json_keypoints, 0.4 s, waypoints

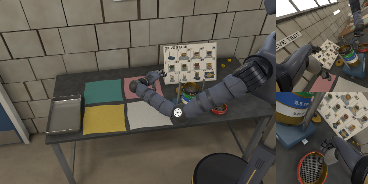R 330 -158 46, 0 0 -100, 93 -36 0, 26, tips 15 26 125, 21 67 125, 4 67 125, -12 68 122, -28 69 110. L 553 205 331, 2 -57 -82, -3 82 -57, 96, tips 15 12 123, 21 -106 124, 4 -106 125, -13 -107 122, -28 -104 102. Base. Camera -143 1088 1324, 51 -51 -69, -73 -69 -3
{"right": {"points": [330.2, -158.7, 166.4, 308.9, -149.9, 46.3, 352.0, -166.7, 46.4], "thumb": [15.2, 25.9, 124.7], "index": [20.7, 66.9, 124.8], "middle": [4.5, 67.4, 125.2], "ring": [-12.5, 67.8, 121.7], "little": [-27.7, 69.4, 109.6]}, "left": {"points": [550.3, 274.1, 429.3, 551.0, 252.6, 297.8, 554.3, 157.7, 364.5], "thumb": [15.0, 12.0, 123.1], "index": [21.1, -105.7, 124.2], "middle": [4.0, -106.2, 125.3], "ring": [-12.5, -106.9, 121.5], "little": [-28.1, -104.4, 102.2]}, "base": [0.0, 0.0, 0.000]}

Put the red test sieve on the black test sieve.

{"right": {"points": [330.2, -158.6, 149.8, 309.1, -149.7, 29.8, 352.1, -166.6, 29.9], "thumb": [15.3, 25.9, 124.7], "middle": [5.2, 66.9, 125.2], "ring": [-12.5, 68.0, 121.8], "little": [-27.7, 69.5, 109.6]}, "left": {"points": [549.9, 274.1, 429.5, 550.7, 252.5, 298.0, 553.9, 157.7, 364.7]}, "base": [0.0, -0.1, 0.000]}
